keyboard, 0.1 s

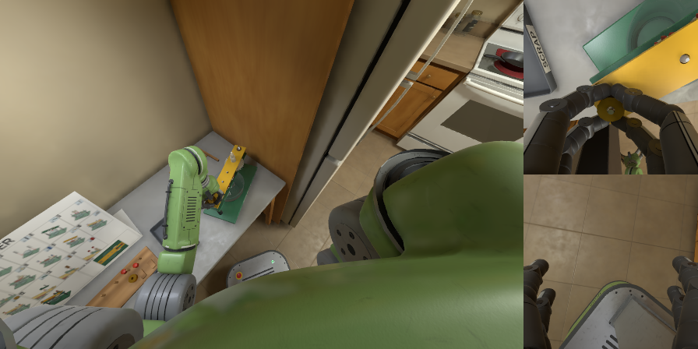R 313 1095 -168, 37 88 -29, -49 -8 -87, 126, tips 18 -74 147, 18 74 147, -18 74 147, -18 -74 147. L -191 629 250, 0 100 -1, 80 0 60, 0, tips 19 7 145, 18 -7 146, -18 -8 145, -18 8 146. Base. Head -20 60. Camera 1661, 0 87 50, 100 0 0

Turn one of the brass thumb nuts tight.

L> d1 q7 z15 thumb 0 5 1 index 0 -6 2 middle 0 -5 2 ring 0 7 2
